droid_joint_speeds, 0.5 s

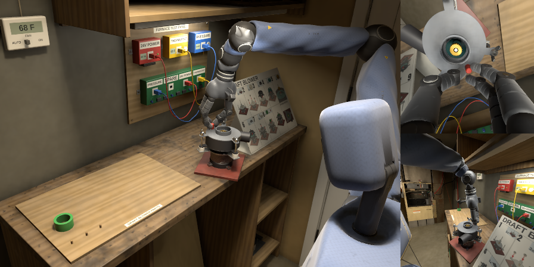R joints 157 44 -132 111 -77 34 85, 678 -334 166, 22 1 -98, 45 89 11, 2, tips 0 -14 177, 15 16 179, -15 7 176. Torso joints 359. Base. Camera -30 583 654, 58 -70 -42, -76 -65 4

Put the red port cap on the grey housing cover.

[0.00, 0.00, 0.00, 0.00, 0.00, 0.00, 0.00, 0.91, 0.000, -0.012, -0.001, 0.000, 0.010, -0.001, 0.000, 0.018, 0.002, 0.000, 0.000, 0.000, 0.000]
